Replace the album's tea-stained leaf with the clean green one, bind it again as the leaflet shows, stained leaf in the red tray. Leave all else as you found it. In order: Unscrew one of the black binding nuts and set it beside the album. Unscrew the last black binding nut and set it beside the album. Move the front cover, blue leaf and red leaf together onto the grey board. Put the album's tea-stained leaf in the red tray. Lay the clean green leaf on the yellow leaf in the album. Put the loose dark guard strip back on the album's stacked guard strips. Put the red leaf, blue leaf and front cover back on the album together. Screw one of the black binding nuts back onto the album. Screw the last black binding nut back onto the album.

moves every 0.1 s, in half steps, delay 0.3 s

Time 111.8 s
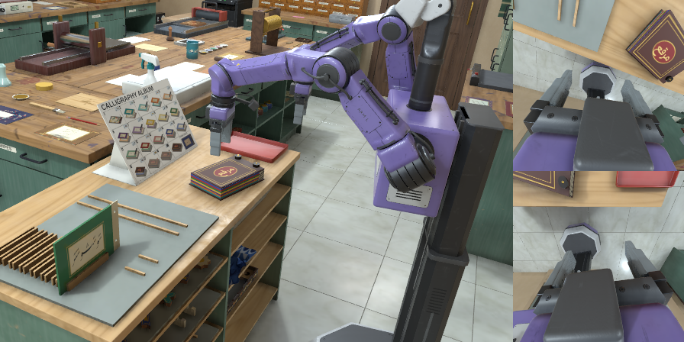C526 R550645665500600500523500597094e605550617 L484643581500600500523500597094e552567536

hold
B504500504
B516500515
B532501531
L491506498 B547502546
R484504498 L485510496 B557503555
B562503558
L498500496 B561503558
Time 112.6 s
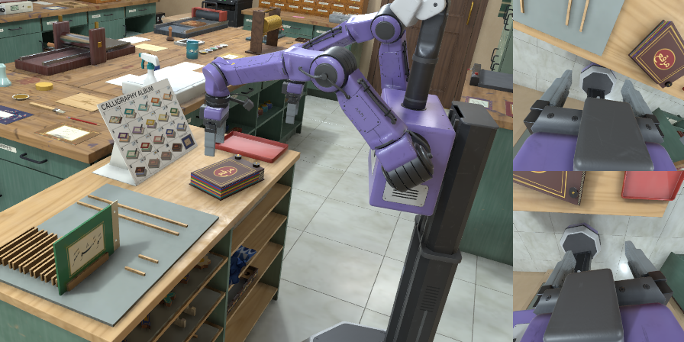C526 R539644663499600500518500598094e598550617 L478642575499600500518500598094e548567534

R504498498 B555503553
B545502544
B531501529
R506498502
R509498505 L508496506 B503500494
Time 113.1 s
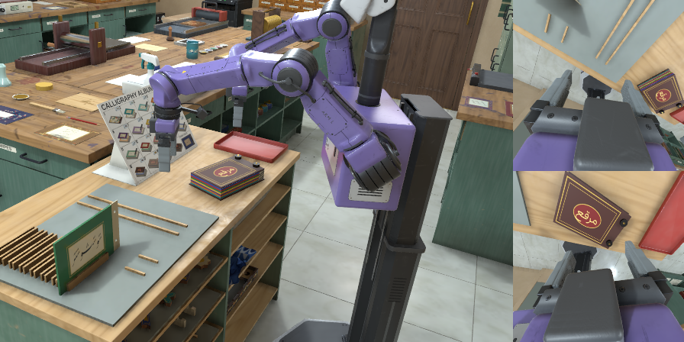C526 R491645646500600500498500600094e561550613 L449643548500600500498500600094e528567522

B499500475
R511496506 L507494508 B499500457
B499500443
L494504505 B500500433
R499502502 B501500427
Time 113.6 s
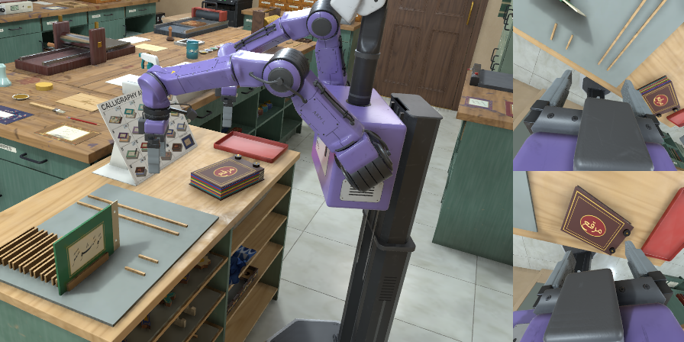C526 R489645648500600501501499600094e553550613 L444643551500600500501500600094e519567522

R503500502 B500500426
B500500430
B500500439
B500500453
B500500470
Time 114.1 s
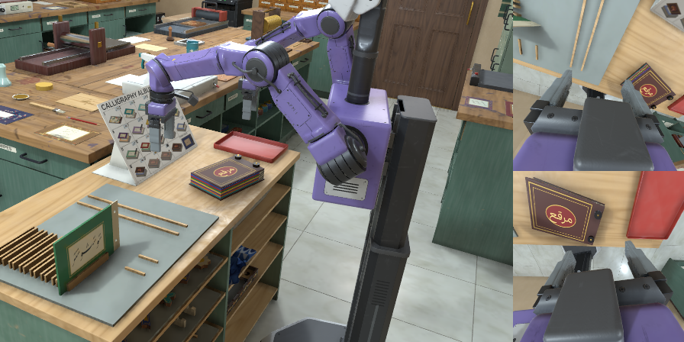C526 R507645669500600500522500597094e562550620 L442643584500600500522500597094e511568537

R496498495 L498500496 B500500487
R496498495 L498498493
hold
L500500497
hold
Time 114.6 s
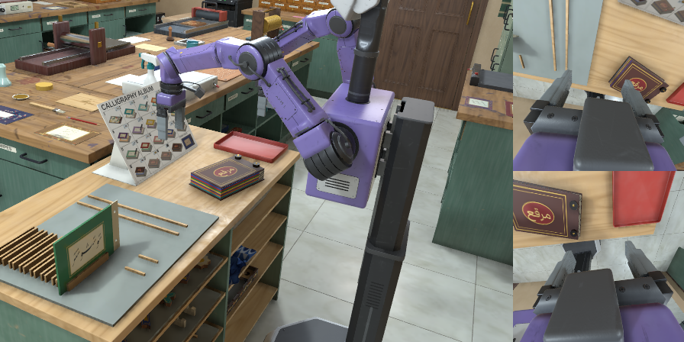C526 R520645678500600500534500594094e569549624 L445643602500600500534500594094e507568549

L502500501
hold
hold
hold
hold
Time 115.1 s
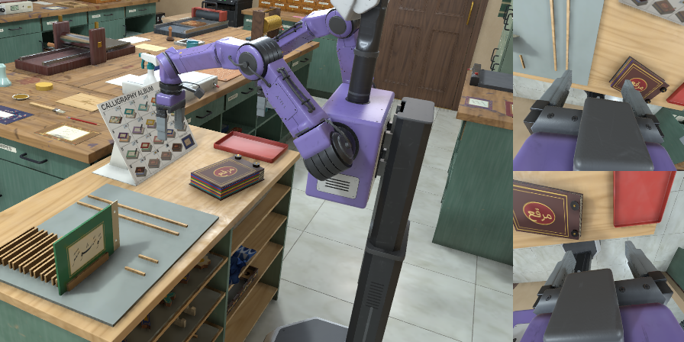C526 R519645678500600500534500594094e569550623 L445643601500600500534500594094e507567549

hold
R499508494500520500497e500500503 L505506504500512500500
R499516489500542500491e501498506 L512516507500526500496
R497526480500572500500e503498510 L520528513502546501500
R496532476500594500494e505496516 L525536517502560501497
R496538472500608500500e506494525 L528538519503568500500
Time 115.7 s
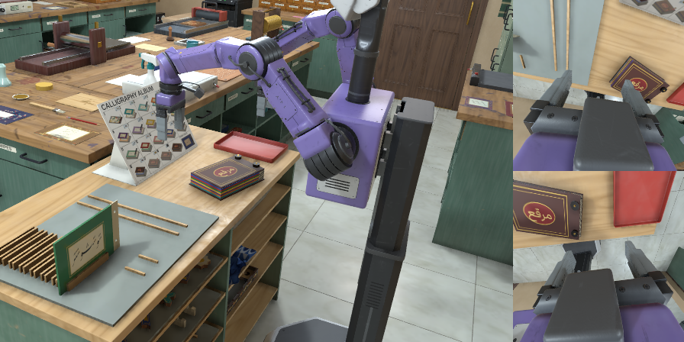C526 R519646678500600500539500592085e569550624 L445643602500600500537500593094e506567548

R495540471500614500494e506492532 L530540520503572500500
R493542469500616500500e501496528 L530540520503572500500
R493542469499618502494e495500519 L531542522502572501495
R493540469499618502500e488504509 L531542519502570501500
R495540471499616502494e485504506 L531540519502570501497
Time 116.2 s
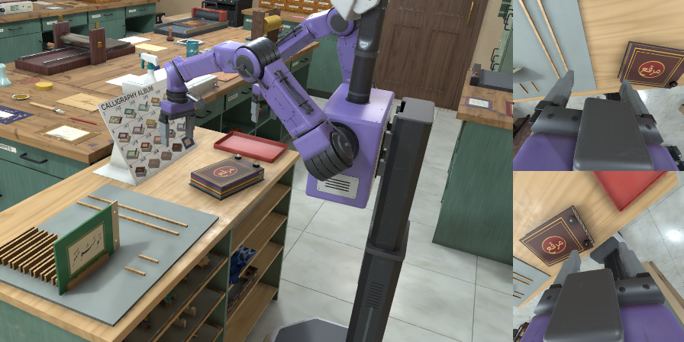C526 R518652673500600501587499549073e569549627 L450650605500600501571499570087e505568547

R496540469500616500500e484504511 L531542519503570500500
R496542469500616500494e483506509 L531542522503572500497
R493540469500618500500e483508509 L531542522503572500500
R495542471500618500494e480510510 L530540520502570501500
R495540471500616500500e476510504 L531540519502570501500
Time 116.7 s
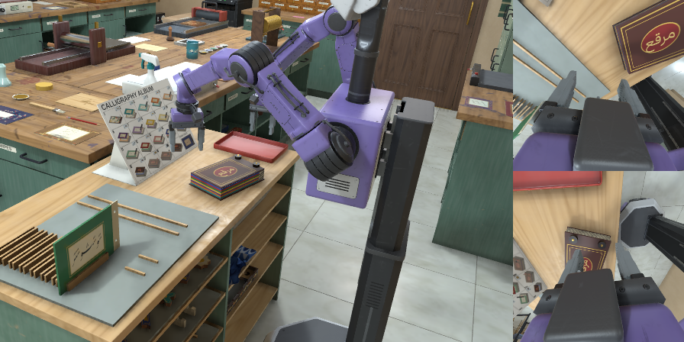C526 R517662666500600500593500463061e567549630 L457660609501600502597499522079e502571546

R495540471500614500495e471516485 L531540519503570500495
R495540474500608500500e464520467 L531540519503570500500
R496540476500598500500e465522470 L528538516503564500500
R498540483500566500500 L522530514502552501500
R499538489499534502500 L517520511502536501500
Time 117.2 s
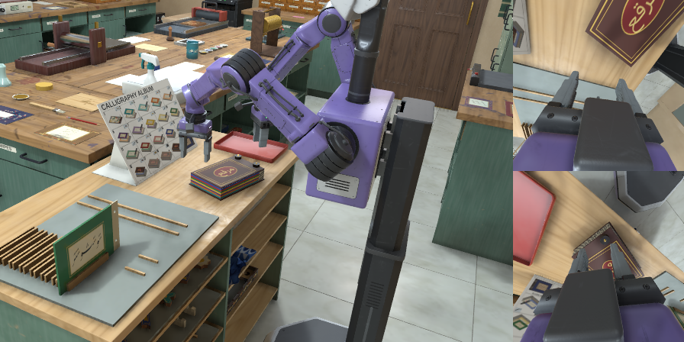C526 R516671660500600500530500405044e562552631 L464669614502600503595499468071e497576546

R501526496499510502500 L508510506502518501500
hold
hold
L501500498
L500500500500500500500
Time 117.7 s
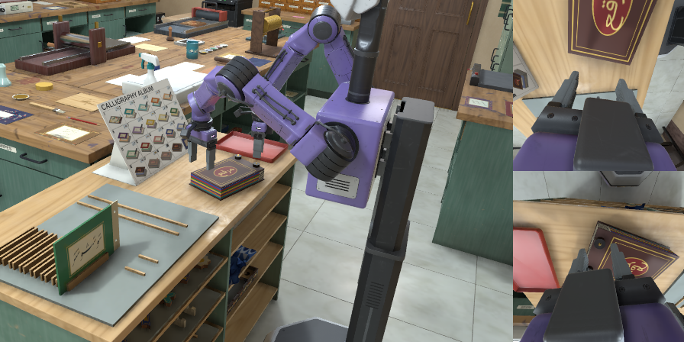C526 R515679656500600500483500401044e555556628 L468675617503600503577500436071e495581547

hold
hold
hold
hold
R498514499500500500497
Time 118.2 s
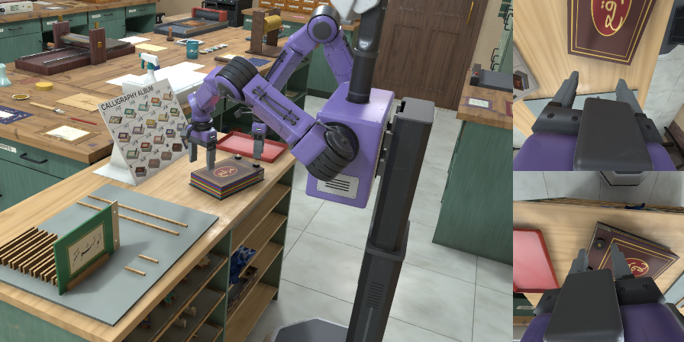C526 R515680656500600500483500401044e555556628 L468675617503600504577500436071e495581547

R498528499
R496544499501500498496
R496548499501500498495 L500500500
R496542499
R498530499
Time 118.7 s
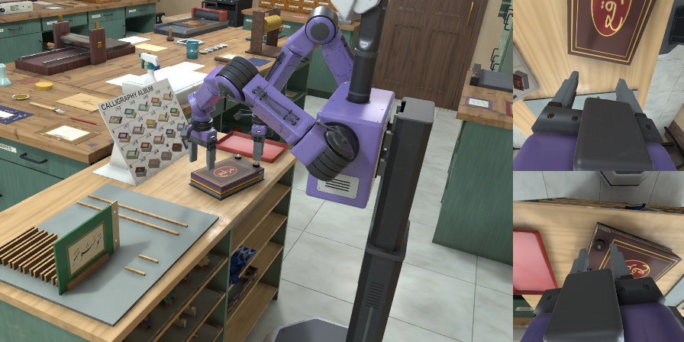C526 R515683656500600500483500401037e552558629 L468675617503600504577500436071e495581547

R500516500
R501506498502500501464
hold
R500500500
R500500500500500500500
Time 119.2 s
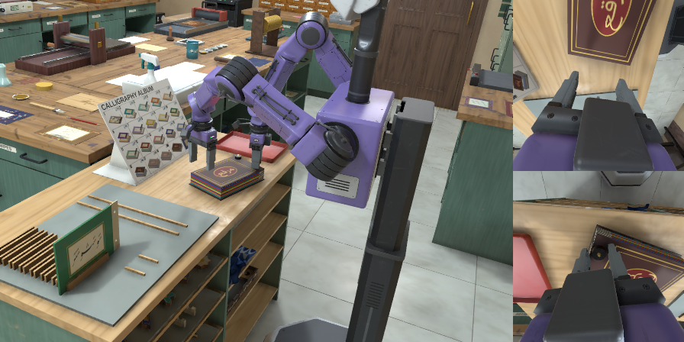C526 R514690656501600500483500401024e547561631 L468675617503600504577500436071e495581547

R500500500500492500500
R500500500500450500500
R500500500500402500500
R500500500500366500500
R500500500500356500500
R500500500499354502500
R500500500497356500500e515496562
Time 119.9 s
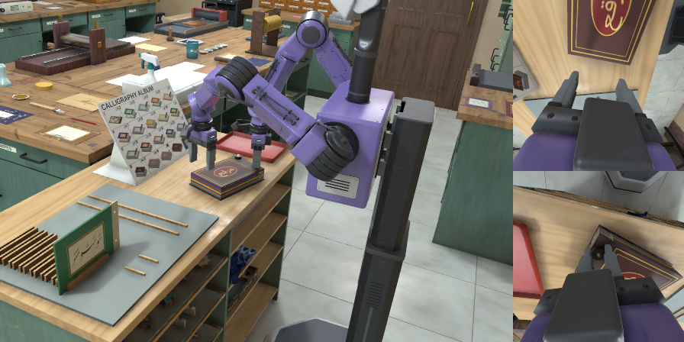C526 R514690656500600500507500400024e547561634 L468675617503600504577500436071e495581546

R500500500497356500500
R500500500500356500500
R500500500500356500500e515502562
R499500502500356500500
R499500502498356499500
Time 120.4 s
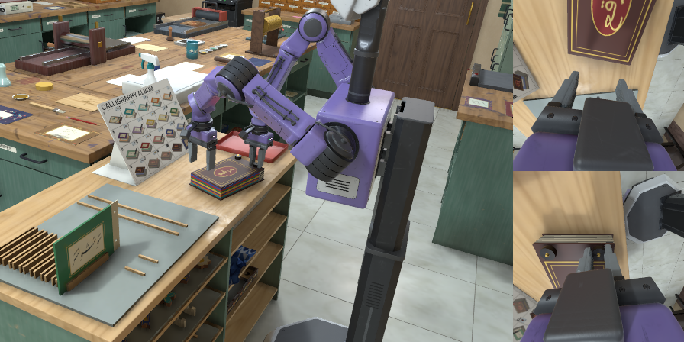C526 R515690655500600500592500462024e550559646 L468675617503600504577500436071e495581546

R499500502498354499500
R499500502500354500500
R499500502500356500500
R500500500500356500500e525524572
R500500500500356500500
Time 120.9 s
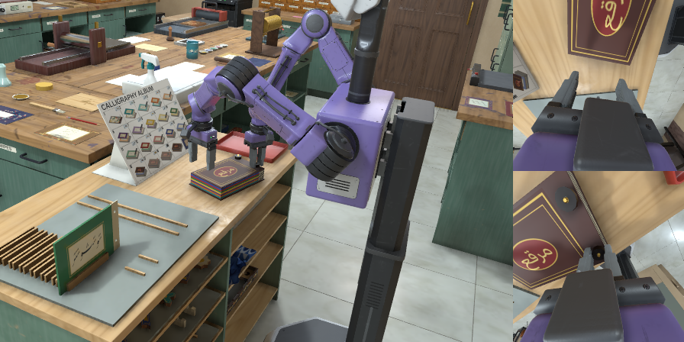C526 R515690656500600500568500574024e554561662 L468675617503600504577500436071e495581546

R500500500500356500500
R500498500500356500500
R500498500500356500500e528544575
R500498500500356500500
R500498500498356499500
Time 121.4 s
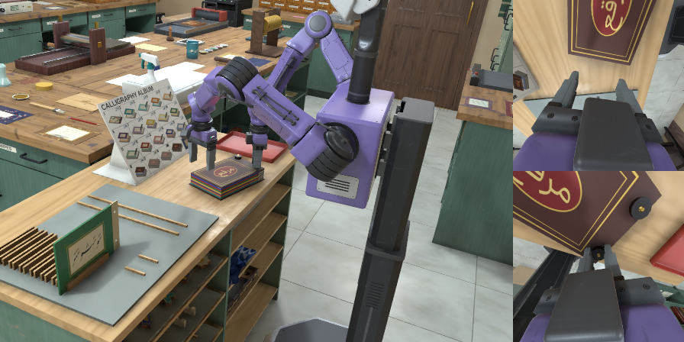C526 R515690656500600501475499597023e558566674 L468675617503600504577500436071e495581546

R500498500498356499500e527550556
R498498499498356499500
R498498499499356502500
R498498499499356502500e522546540
R498498499499356502500
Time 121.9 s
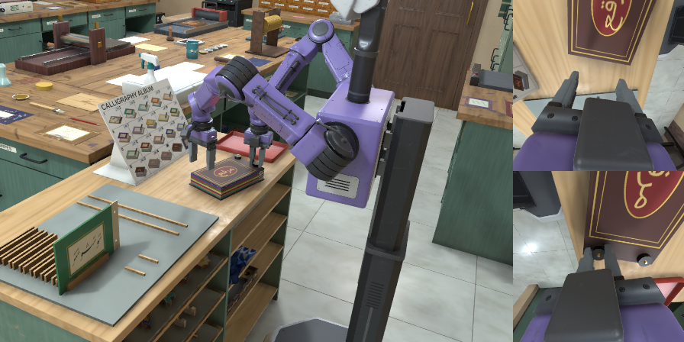C526 R515690656501600501402500521023e564575689 L468675617503600504577500436071e495581546

R500498500500356500500e520546533
R500498500500364500500
R500498500500404500500
hold
R498498499500486500500
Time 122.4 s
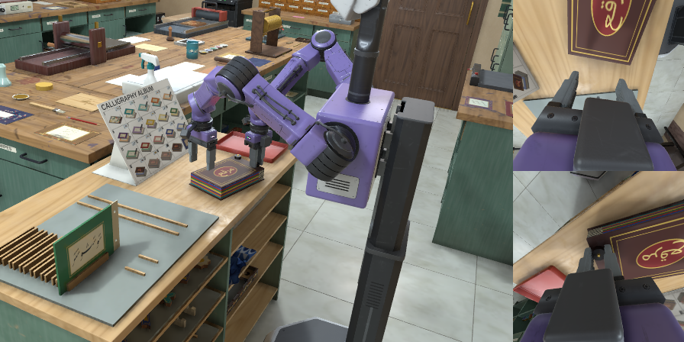C526 R515690656500600501437501422023e568585697 L468675617503600504577500436071e495581546

hold
hold
R500498497499550502512
R500498497497600500500e496478489
R501500498497638500500
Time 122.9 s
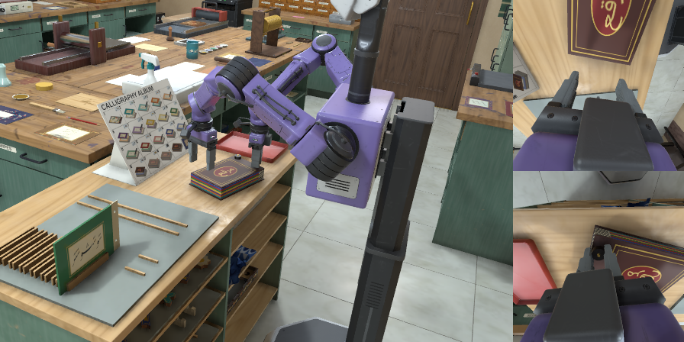C526 R515690656500600501475501403023e569589699 L468675617503600504577500436071e495581546

R500500500498644499500
R502500501500644500500e483458467
R500500500500644497500
R501500498500644497500e481458463
R500500500500646497500
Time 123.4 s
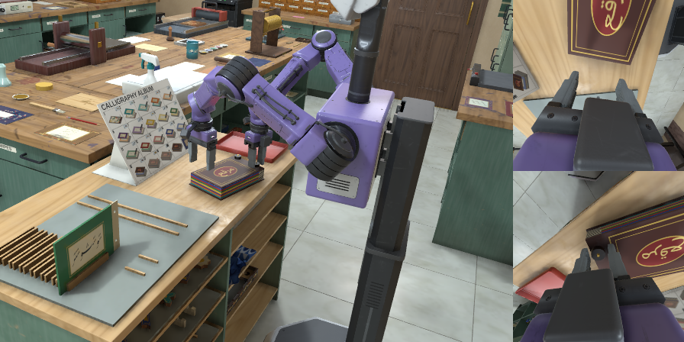C526 R514690656500600499420499441035e568584696 L468675617503600504577500436071e494581547

R501500498500646500500e476454449
R500500500500644500500
R501500498498644499500
R500498500498644499500
R500498500500644497500e473462431
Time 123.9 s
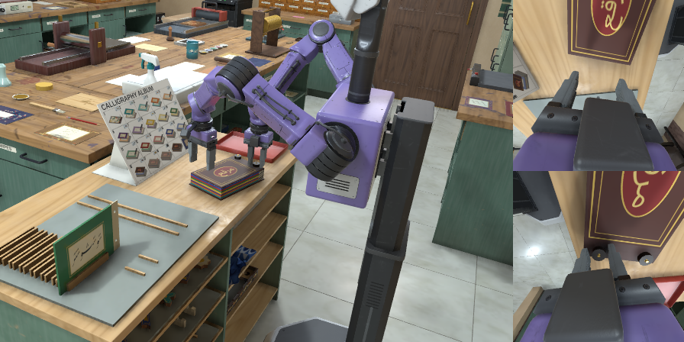C526 R514690656500600500417500555035e562572684 L468675617503600504577500436071e495581547

R500500500500644497500
R500500500498644499500
R500500500500644500500e477476432
R500498500500644500500
R501500498501644498500
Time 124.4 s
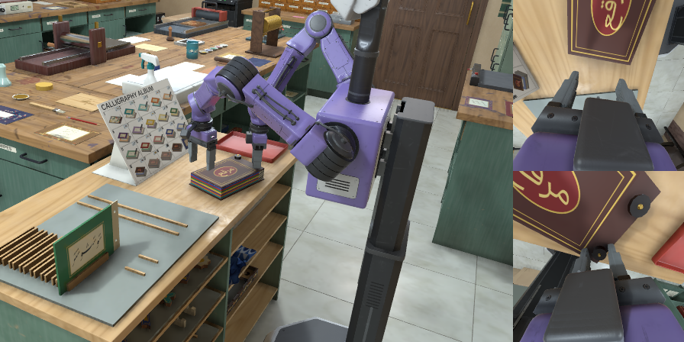C526 R514690656500600500501500600035e558564672 L468675617503600504577500436071e495581546

R500500500498644499500
R500500500498644499500
R500498500498644499500
R500500500500644500500e488498447
R500500500501644498500
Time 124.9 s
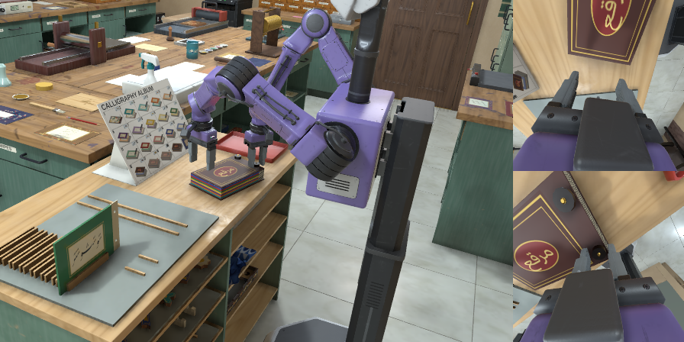C526 R515690656500600500590500544035e553560656 L468675617503600504577500436071e495581547

R501500498500644500500
R500500500498644499500
R501500498498644499500
R500500500498642499500
R500500500500626500500
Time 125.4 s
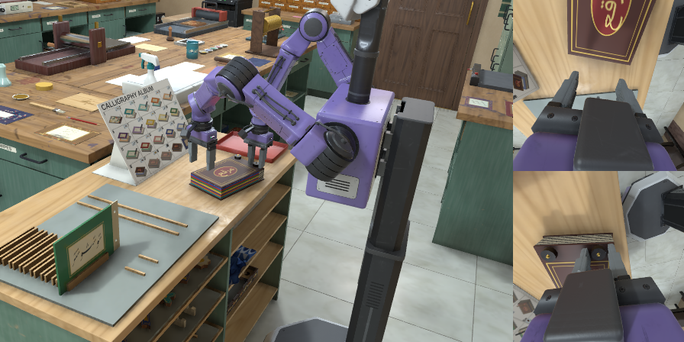C526 R514690656500600500579500439035e550559644 L468675617503600504577500436071e495581546

R500500500500546500500e497502488
R500500500500452500465
R500500500500380500500
R500500500500356500500
R500500500502354501500
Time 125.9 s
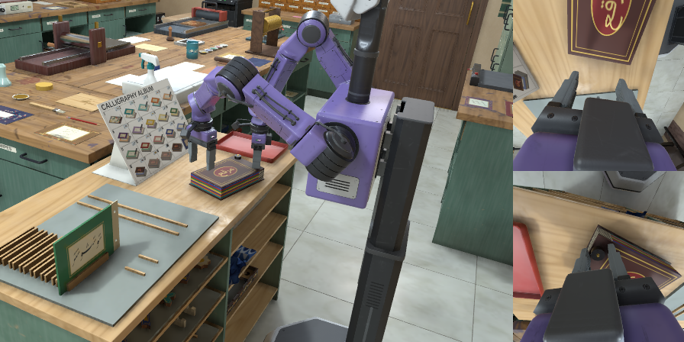C526 R514690656500600500496500400035e548561634 L468675617503600504577500436071e495581546

R500500500499356502500
R500500500499356502500e515498562
R500500500499356502500
R500500500499356502500
R500500500499356502500
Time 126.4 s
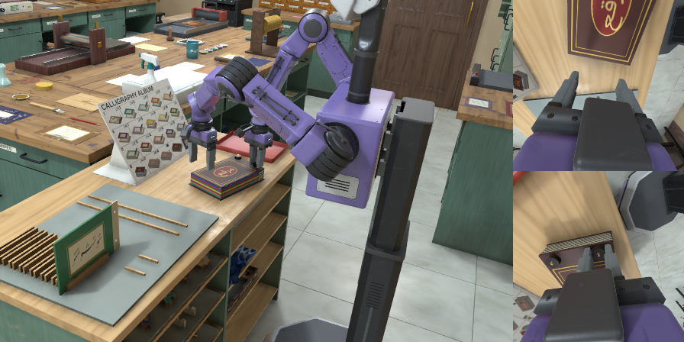C526 R515690655500600500588500452025e550559646 L468675617503600504577500436071e495581546

R499500502499356502500
R499500502499356502500e522512570
R499500502499356502500
R499498502499356502500
R498498499499356502500
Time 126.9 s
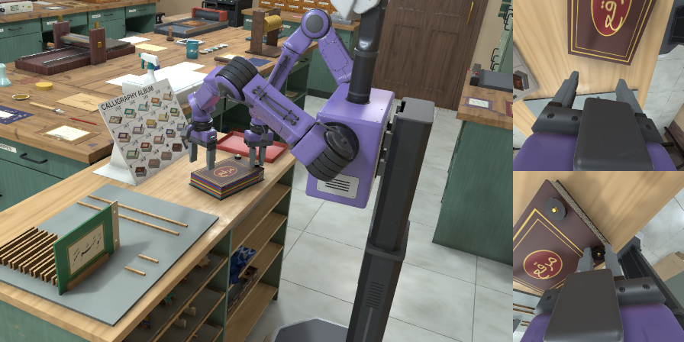C526 R515689656501600500582499557025e554560659 L468675617503600504577500436071e495581546

R498498499499356502500e529532580
R498498499499356502500
R498498499499356502500
R498498499499356502500
R498498499499356502500e531550572
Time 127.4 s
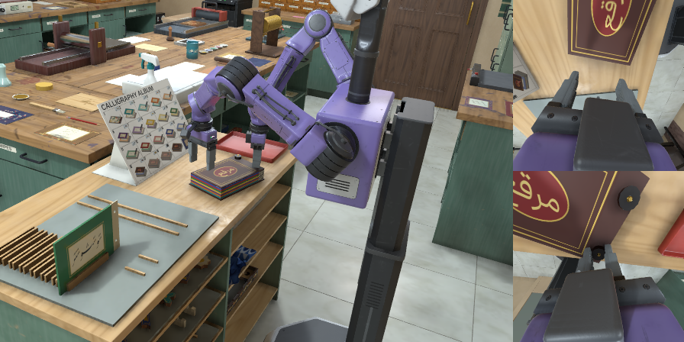C526 R515689656500600501497499600025e558564671 L468675617503600504577500436071e495581546

R498498499499356502500
R498498499499356502500
R498498499499356502500e526552551
R498498499500356500500
R498498499499356502500
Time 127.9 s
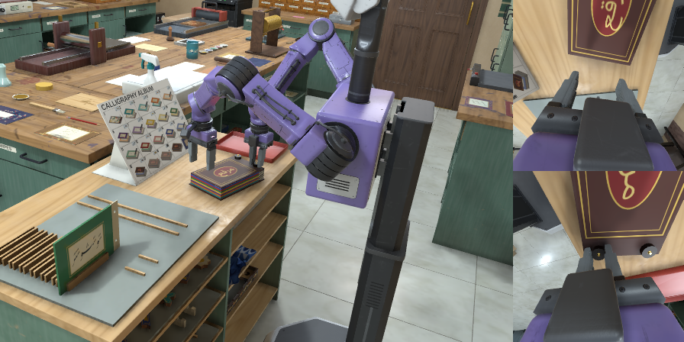C526 R515689656500600500409500542025e564574687 L468675617503600504577500436071e495581546

R500498497499356502500e521546534
R500498497499356502500
R501498498499362502500
R500498500499404502500
R500498500499450502500
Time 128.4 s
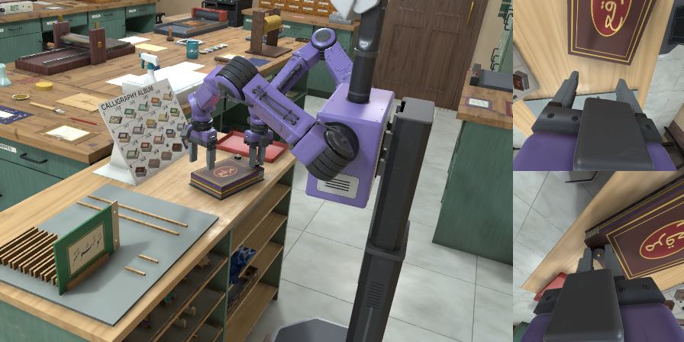C526 R514689656500600500429500430025e569586698 L468675617503600504577500436071e495581546

hold
hold
hold
R500498500500550500510e498492496
R500498500500600500500
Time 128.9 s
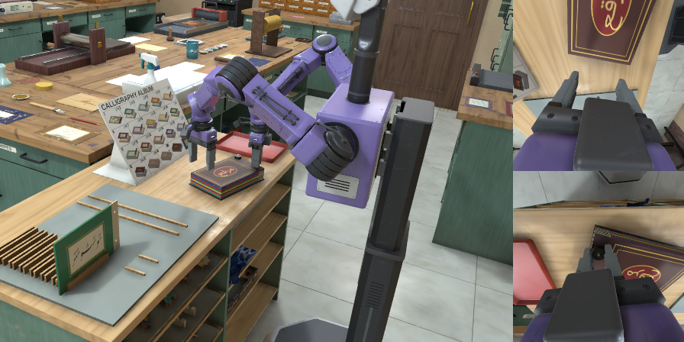C526 R514689656500600500475500403025e570589699 L468675617503600504577500436071e495581546

R501498498500638500500
R501500498500644500500e485462473
R500500497500644500500
R500500500498644499500
R500500500498644499500e479456461
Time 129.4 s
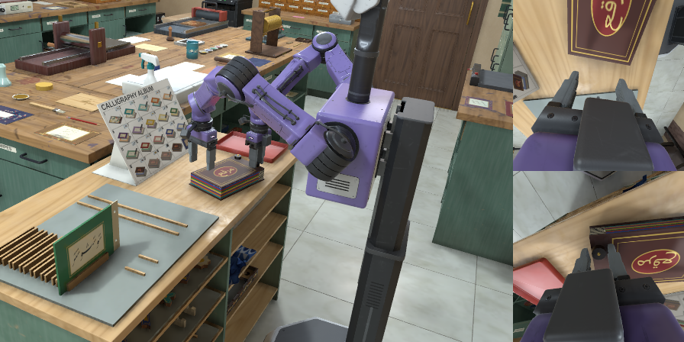C526 R514689656500600500435500424035e569586697 L468675617503600504577500436071e495581547

R500500500498646499500
R501500498500646500500e477454452
R500500500500646500500
R501500498498644499500
R500498500498644499500
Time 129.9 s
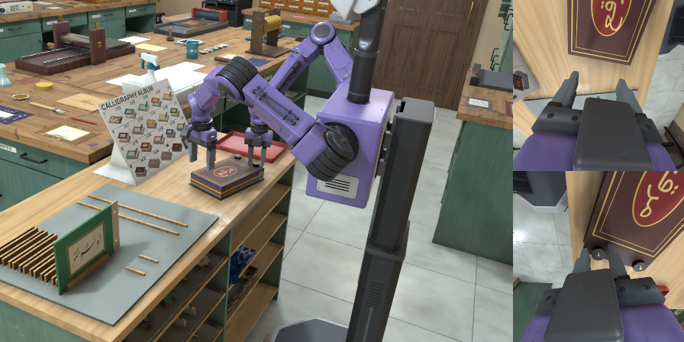C526 R514689656500600500403500525035e565576690 L468675617503600504577500436071e495581546

R500498500498644499500e474460432
R500500500500644500500
R500500500498644499500
R500500500498644499500e477476432
R500498500498644499500
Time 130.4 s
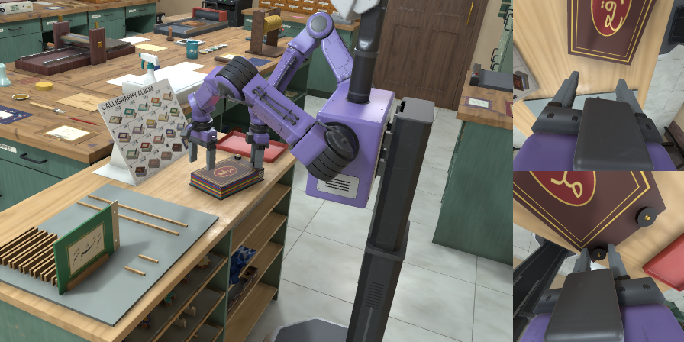C526 R514689656500600500479500598035e559566675 L468675617503600504577500436071e495581547

R500500500500644500500
R500500500501644498500
R500500500500644500500e484492445
R500500500498644499500
R501500498497644500500
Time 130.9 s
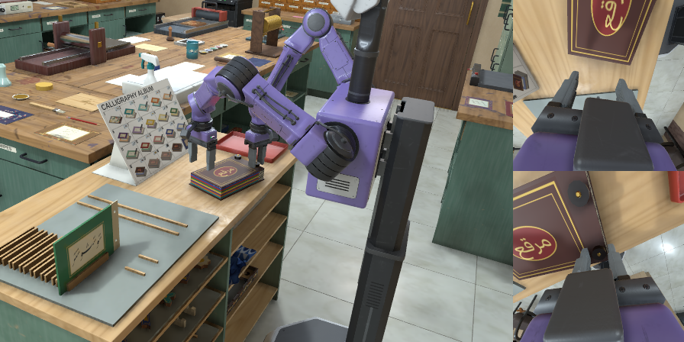C526 R515689656500600500578500562035e554560660 L468675617503600504577500436071e495581547

R500500500498642499500
R501500498500642500500
R501500498500644500500
R501500498500644500500
R500498500498644499500e491506450
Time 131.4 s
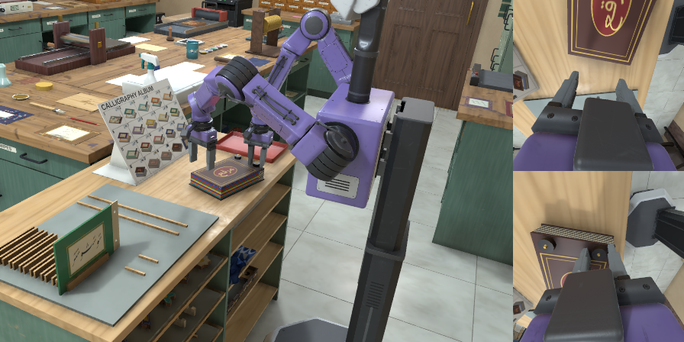C526 R514689656500600500586500448035e550559645 L468675617503600504577500436071e495581547

R499500502498628499500
R499500502500546500500
R500500500500450500465
R500498500502380501500
R501500498500358500500
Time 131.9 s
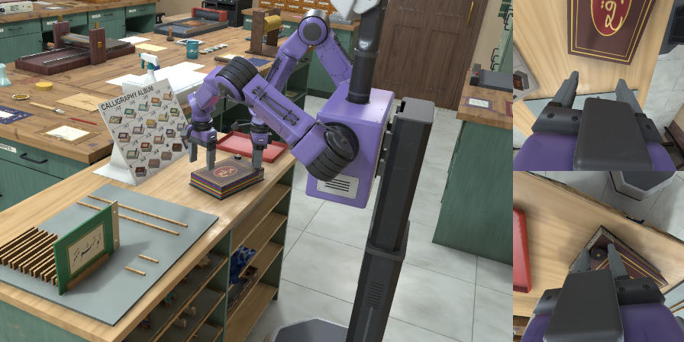C526 R515689656500600500505500400035e548560636 L468675617503600504577500436071e495581546

R500498500500354500500
R500498500500354500500e515496562
R500498500499356502500
R500498500499356502500
R500498500499356502500
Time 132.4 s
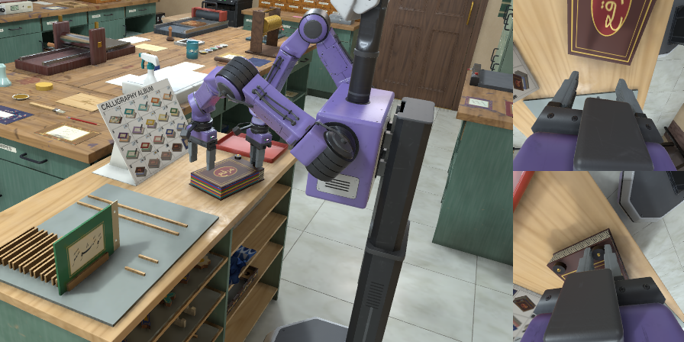C526 R514689656500600500567500426023e550559642 L468675617503600504577500436071e495581546

R500498500500356500500
R500498500500356500500
R500498500500356500500e520512569
R500498500499356502500
R500498500499356502500
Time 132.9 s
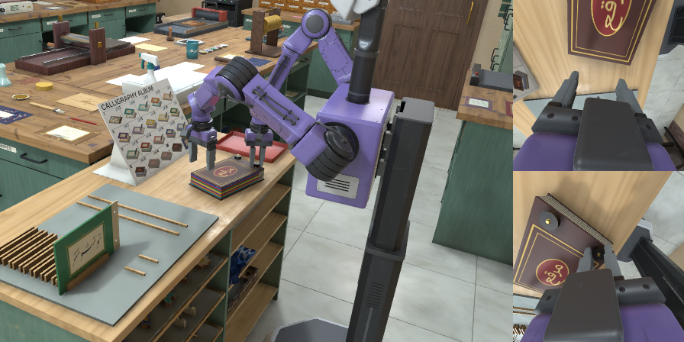C526 R515689656500600500596500527023e553559655 L468675617503600504577500436071e495581546

R498498499499356502500
R498498499500356500500e528532578
R498498499499356502500
R498498499499356502500
R498498499499356502500e530546569
